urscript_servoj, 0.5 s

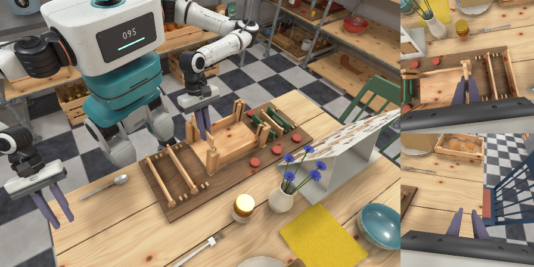R joints 82 116 -111 142 -142 48 61, 331 -447 125, 56 -15 -82, -26 -97 0, 27. L joints 79 26 -83 117 -117 91 73, 440 39 171, 33 -9 -94, -27 -96 0, 8. Torso joints 359. Base. Camera 774 -357 801, -43 47 -77, 73 68 1
servoj([1.4385, 2.0210, -1.9322, 2.4739, -2.4857, 0.8446, 1.0642]) # right
rq_move(201) # right
servoj([1.3835, 0.4577, -1.4445, 2.0397, -2.0389, 1.5838, 1.2719]) # left
rq_move(239) # left
set_torso([0.359])
set_base([0.000, 0.000, 0.0000])

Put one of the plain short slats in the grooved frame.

servoj([1.3695, 0.4625, -1.4565, 2.0426, -2.0573, 1.5729, 1.2737]) # left
rq_move(254) # left
set_base([0.000, 0.000, 0.0001])
